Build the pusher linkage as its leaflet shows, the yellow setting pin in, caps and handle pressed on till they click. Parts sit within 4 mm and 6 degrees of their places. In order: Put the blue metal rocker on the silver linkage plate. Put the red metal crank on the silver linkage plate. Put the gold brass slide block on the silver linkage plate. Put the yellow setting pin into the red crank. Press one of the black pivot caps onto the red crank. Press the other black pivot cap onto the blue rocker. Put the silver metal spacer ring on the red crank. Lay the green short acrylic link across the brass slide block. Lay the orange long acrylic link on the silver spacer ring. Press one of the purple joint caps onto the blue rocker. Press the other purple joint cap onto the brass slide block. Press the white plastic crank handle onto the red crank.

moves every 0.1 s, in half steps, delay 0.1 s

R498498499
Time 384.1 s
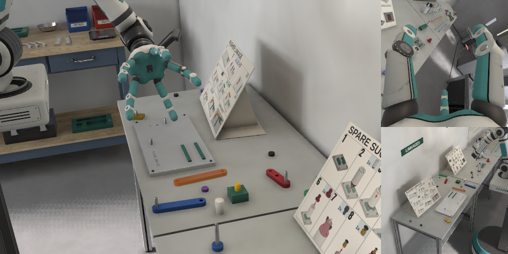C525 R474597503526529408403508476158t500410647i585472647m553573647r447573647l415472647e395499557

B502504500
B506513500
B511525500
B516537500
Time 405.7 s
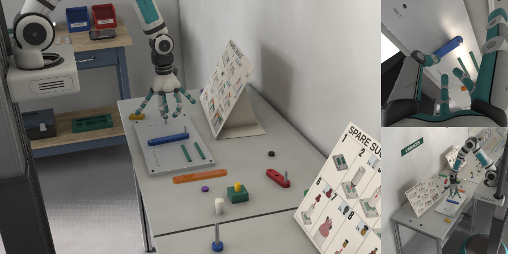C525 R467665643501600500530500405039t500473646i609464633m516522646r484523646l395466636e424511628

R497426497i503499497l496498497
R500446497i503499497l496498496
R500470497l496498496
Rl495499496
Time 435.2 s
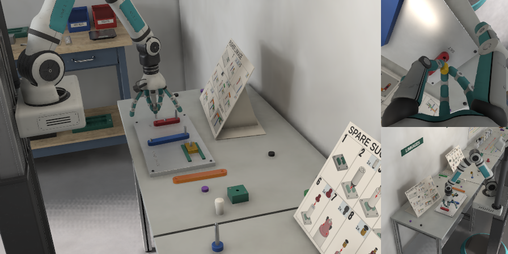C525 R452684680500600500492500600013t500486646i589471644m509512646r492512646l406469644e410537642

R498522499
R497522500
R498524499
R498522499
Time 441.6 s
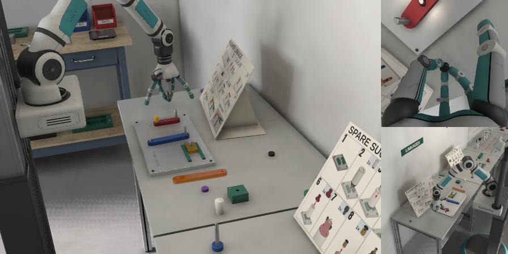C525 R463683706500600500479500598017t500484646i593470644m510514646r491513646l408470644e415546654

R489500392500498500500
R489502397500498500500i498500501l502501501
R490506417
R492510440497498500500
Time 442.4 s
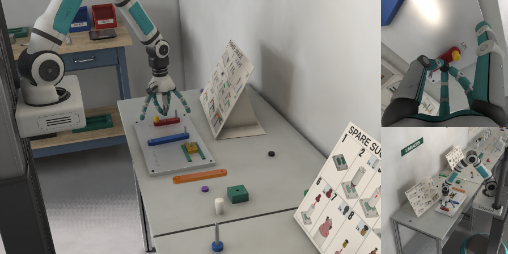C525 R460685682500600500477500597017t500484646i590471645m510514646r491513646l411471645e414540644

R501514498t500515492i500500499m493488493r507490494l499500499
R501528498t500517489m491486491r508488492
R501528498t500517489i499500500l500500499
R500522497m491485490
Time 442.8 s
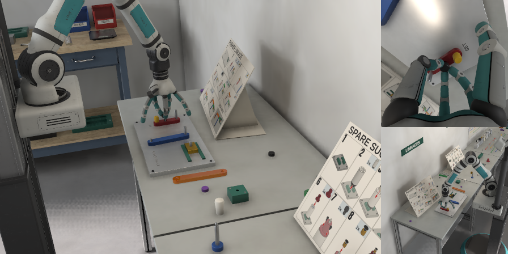C525 R460690682500600500477500597016t500484645i590471644m510514646r491513646l410471645e417542646

R498520499r508488492l501500501
R498520499
R498520496
R498526496m492487492
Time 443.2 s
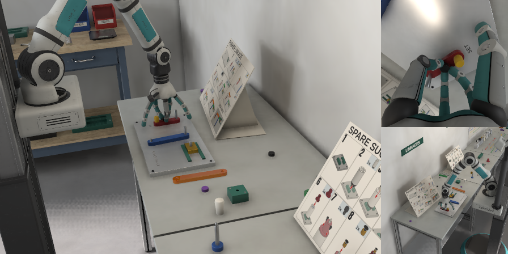C525 R461693682501600500477500597015t500484646i589471645m510512644r491512644l411471645e418544647

R498526496m490488493r508488493
R498522493
R498510493
R498498493
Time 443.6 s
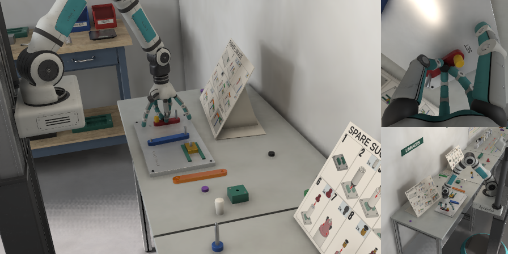C525 R460693682501600500477500597015t500483645i589471645m510512645r491512645l411471645e418544647

R498492496
R498490496m491487491r509487491
R498490496
Rt500517490m490485489
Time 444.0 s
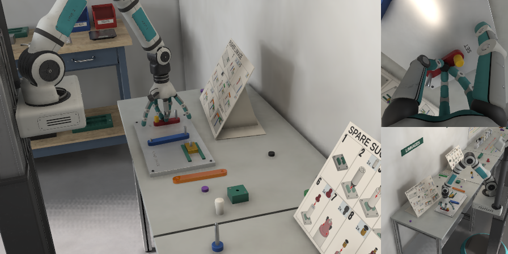C525 R460692682500600500477500597016t500484645i589471645m510514646r491513646l411471645e418544646

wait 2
R498496496t500508495m495492495r505493495
R498498496t500500499m500499500r500499500
Rt500499500m500501500r500501500
Rm500501500
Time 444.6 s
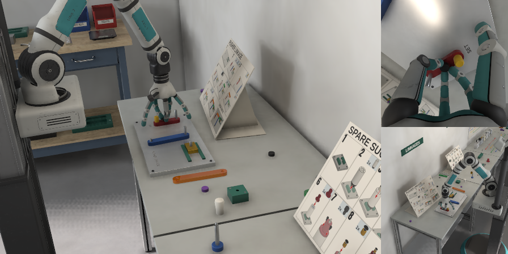C525 R460692682500600500477500597019t500483646i589471645m510515647r490514647l411471645e418543647

R500498497t500500499m500500499r500500499
Rt500499499m501500499r499500499
Rt500495500i502500499m503503499r497503499l498499499
R500488497t500497501i504499498m502502500l496499498
R500466494t500495501i510497495m503504500r496505500l490497495
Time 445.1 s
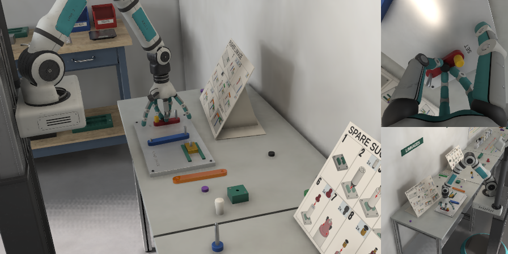C525 R461692682500600500477500597025t500480645i590471645m512517646r489516646l410471645e417543646

R506448484i515495491l487496492
R520438459t500497501i515495490r498502501l485495489
R537444434500498500500t500498501i512496491r499501501l487496490
R547466416500496500500i508497493l490497492
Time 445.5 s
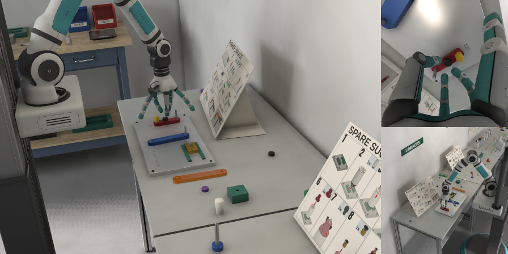C525 R464681676501600500477500597033t500476646i605466636m514520646r485520646l396466636e413537638

R552486407500496500500i505498495l494498495
R553496406500496500500i503499497l497499497
R555496407500496500500
R555498407
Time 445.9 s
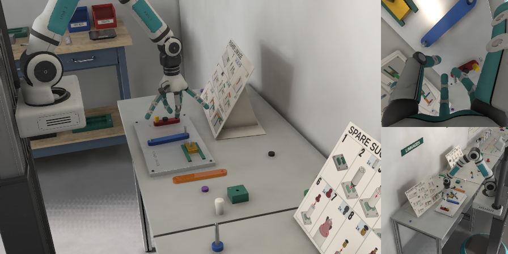C525 R475678657500600501474499596034t500475647i611463630m514520646r485520647l388464630e417536629

R558498407498496499500i501500499
R561500410
R567498415498496499500
R573498420l499500500
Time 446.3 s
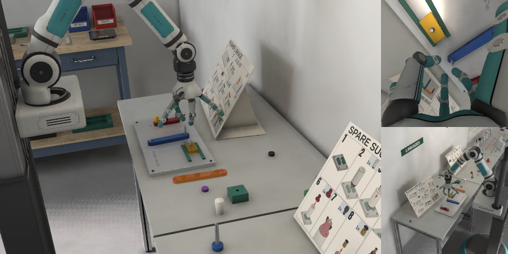C525 R488678638500600501471499596034t500475647i612463629m514520646r485520647l388464629e424539621

R577498427498496499500
R582500434
R588498442498496499500
R593498451
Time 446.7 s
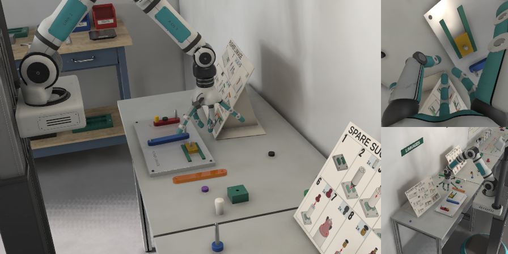C525 R506678623500600500469500595034t500475647i613463629m514520646r485520647l387464629e434546615

R598498461500496500500
R603498471
R605500478500496497500
R604504482
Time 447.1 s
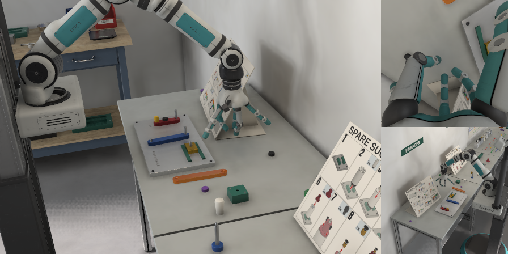C525 R528678616499600500466499594034t500475647i613463629m514520646r485520647l387464629e446560612

R600512484498498499500
R591526484498498499500
R576538487500496497500
R548544491
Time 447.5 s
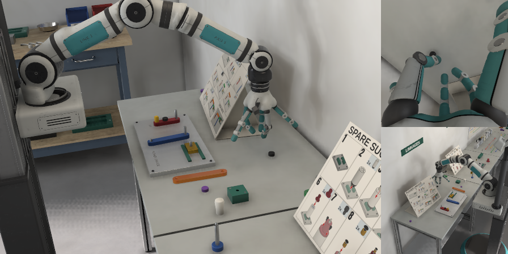C525 R549682612499600500464500593034t500475647i613463629m514520646r485520647l387464629e457581611

R522540496
R507522498
R501506498
hold
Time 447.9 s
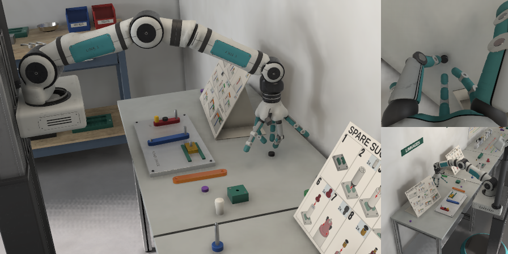C525 R554689611500600500463500593034t500475647i613463629m514520646r485520647l387464629e459588611

hold
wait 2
R499496502
R497496503
hold
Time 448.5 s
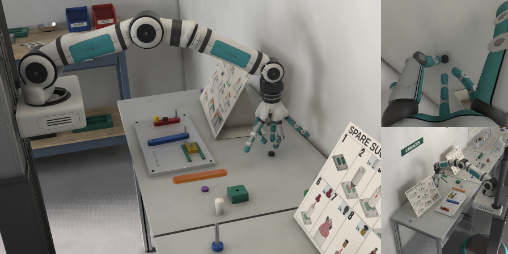C525 R554689612500600500463500593034t500475647i613463629m514520646r485520647l387464629e459588611

hold
R498502499
R497522500502500501500
R497544500t500502500m500499501r501499500
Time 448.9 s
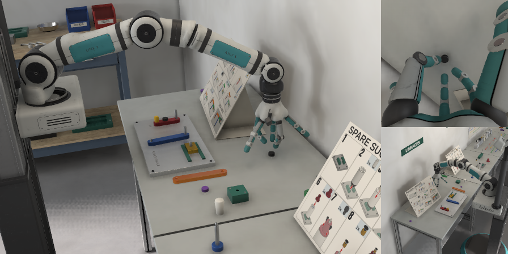C525 R554691612500600500463500593034t500475647i613463629m514520646r485520647l387464629e459589611

R497548500t500506500m498496501r503496500
R498538499t500509500m496494500r505493500
R496520499t500506500
R496506499t500506500m496495500
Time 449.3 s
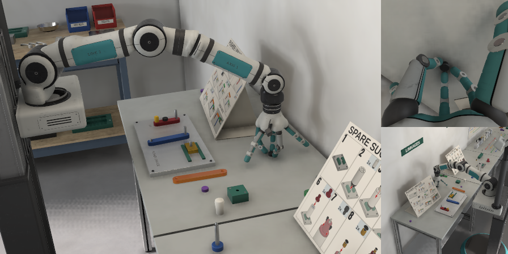C525 R554699612500600500463500593021t500483647i613463629m512516647r489515647l387464629e461594611

Rt500501500m497496500r503496500
Rt500504498i500500501m498497498r502497498l501500500
Rt500508495i498501502m496495496r505494496l503501503
Rt500512493i494502505m494493494r506493494l506502505
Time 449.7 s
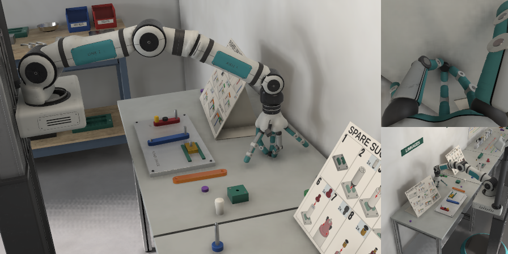C525 R554699612500600500463500593018t500484647i613463629m511514647r490514647l388464630e461595611

R497498500i494502505l506502505
R494476500i494502505l506502505
R489450501t500510495i494502505l506502505
R468426506i494502505l506502505
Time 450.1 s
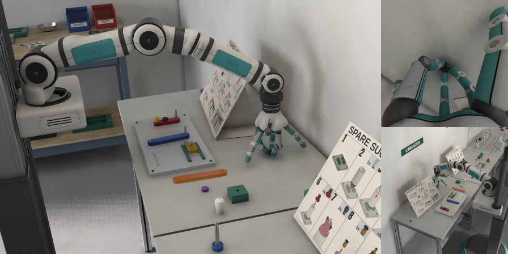C525 R553695612500600500463500593017t500485646i605466635m511514646r490514646l395466636e460590611

R443424514i494502504l506502504
R419444519i494502504l505501504
R404470525i493502504l504501502
R397488526i493502504l504501502
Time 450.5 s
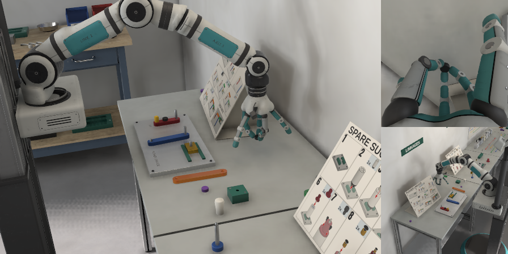C525 R537683616501600500463500593017t500485646i598468640m511514646r490514646l401468641e450567613

R394496527i493502504
R391498527i493502503l504501502
R391498527l505501502
R391498524
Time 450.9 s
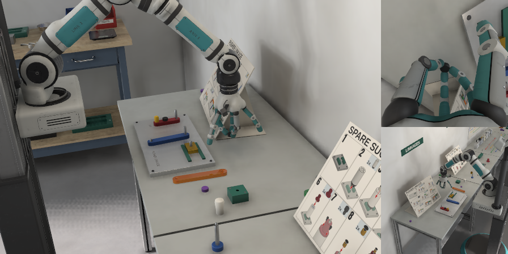C525 R515683622501600500463500593017t500485646i589471645m511514646r490514646l407470643e439552615

R393500525l504501502
R393498525
R391498527499498502500
R391498527
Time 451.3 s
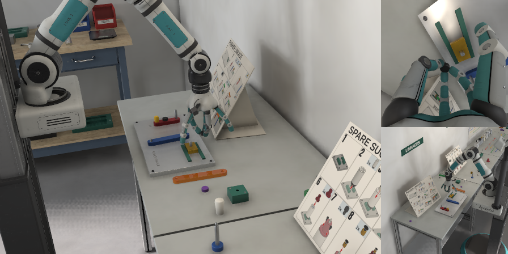C525 R492683627501600500463500593017t500485646i589471645m511514646r490514646l410470645e427541618

R391500527
R393500525502500501500
R393498525
R394500524
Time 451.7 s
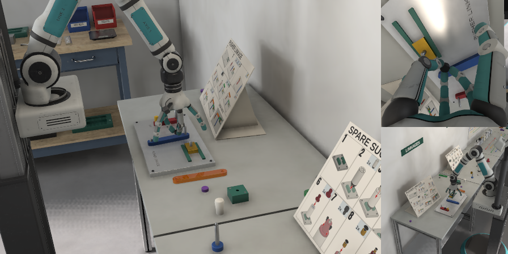C525 R469683633501600500463500593017t500485646i589471645m511514646r490514646l410471645e416534621

R397504524
R416508520
R440510514502498501500
R466508505
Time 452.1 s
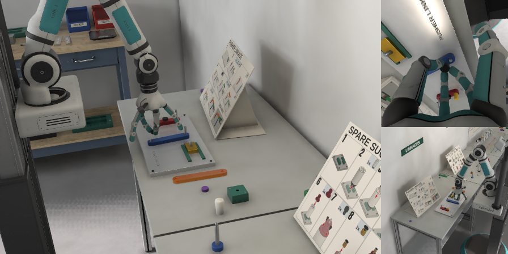C525 R451685638500600500462500593017t500485646i589471645m511514646r490514646l410471645e408531623

hold
hold
hold
hold
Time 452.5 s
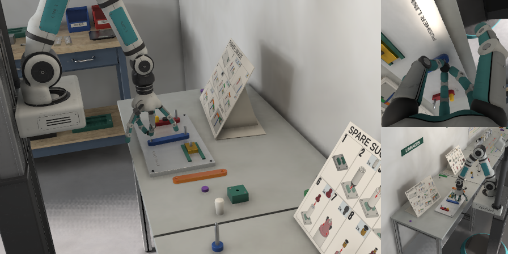C525 R449685638500600500462500592017t500485646i589471645m511514646r490514646l410471645e408531623

hold
hold
R500500497
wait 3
R501514498t500512493i501500500m493492494r507492495
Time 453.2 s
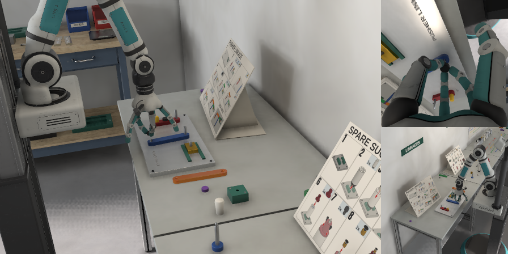C525 R449686638500600500462500592017t500485646i589471645m511514646r490514646l410471645e408531623

R503528497t500517489m490488491r510488492
R501530498t500518489r510488491
R501522498t500517489m490487491r511487491
R498520499
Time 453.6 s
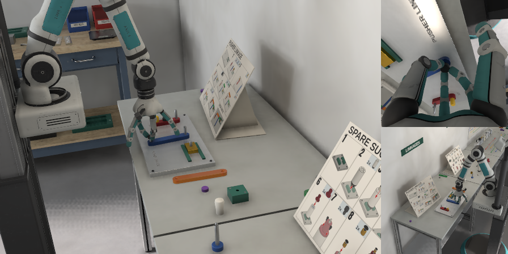C525 R450691638500600500462500592017t500486646i590471645m510514646r490514646l410471645e414534625

R497520497
R498520499
R498528496
R498528496
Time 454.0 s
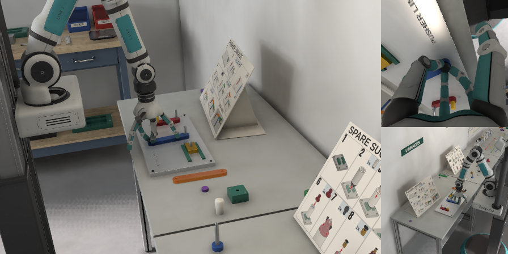C525 R450693638501600501462499592016t500485646i590471645m512513645r491512644l410471645e416535626

R498524496
R498512496
R498498496
R498492496
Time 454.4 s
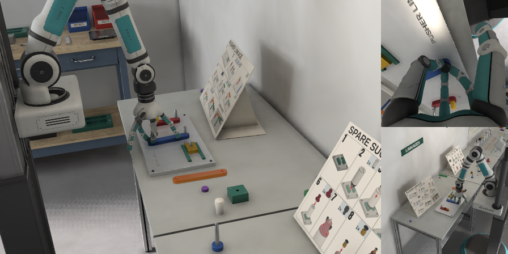C525 R450693638500600501462499592016t500485645i590471645m512513645r491513645l410471645e415535625

R498490496r509487492
Rr510486490
R498492499
hold
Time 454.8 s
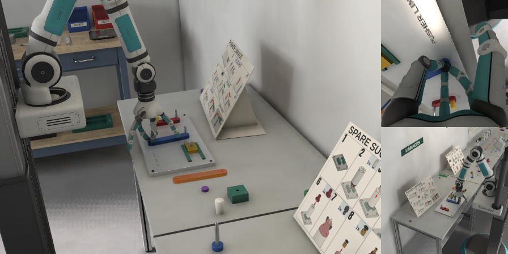C525 R450692638500600500462500592017t500486645i590471645m511514646r490514646l410471645e415534625

hold
R500496497t500513493m492490493r508489492
R500500497t500504498m497496498r503496498
Rt500499500m500501500r499500500
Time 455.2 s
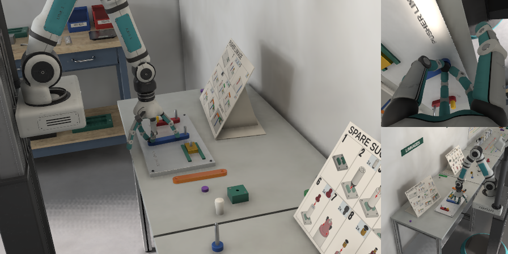C525 R450692638500600500462500592017t500485646i590471645m512514646r490514646l410471645e415535625

Rr500501500
Rt500499500m500501500r499501500
R498496499t500499499m500500499
R498482499t500497499m501502499r498502499
R497464497t500494500i508498496m503504499r497504500l492498496
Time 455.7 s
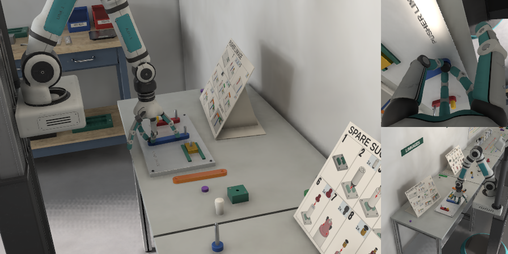C525 R450691638500600500462500592022t500483646i590471645m513516646r489515646l410471645e414534625

R497458497t500494501i515495491m502504500l487496492
R497460497i516495490l482494488
R500476497t500498501i514495490m500501501r499501500l487496491
Ri509497493r499501500l490497492
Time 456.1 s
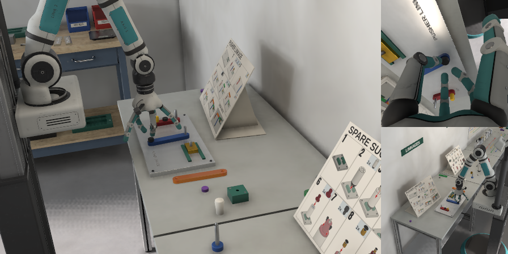C525 R450683638500600500462500592031t500477646i604466636m515519646r486519646l396466636e406530622

Rt500499500i506498495l494498495
Ri504499497
hold
Rl499500499 B506494500
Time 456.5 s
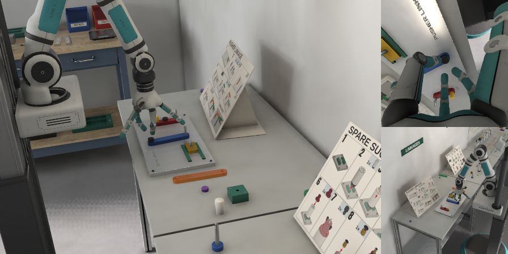C525 R450683638500600500462500592033t500476646i613464630m515520647r486520646l388463630e406530622

B516484500
R504500495500500500500i501499499 B528473500
B536465500
B539461501
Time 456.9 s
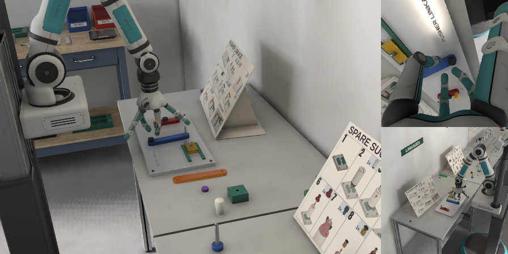C525 R459683632501600500462500592033t500476646i612464630m515520647r486520646l387464629e419530615

B539462501
B535466500
B527474500
B516484500
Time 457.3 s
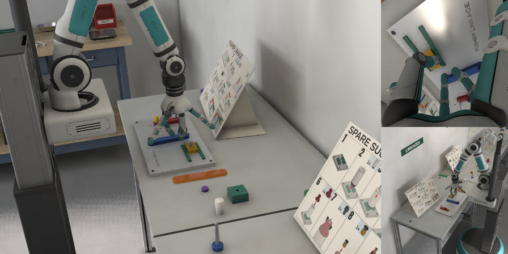C525 R480683622500600500462500592033t500476646i613463629m515520647r486520646l387464629e437530605

hold
hold
hold
hold
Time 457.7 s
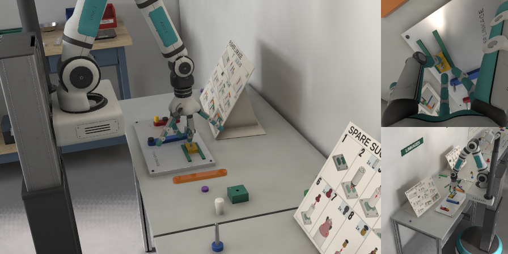C525 R482683620500600500462500592033t500476646i613463629m515520647r486520646l387464629e438530604

hold
hold
hold
hold
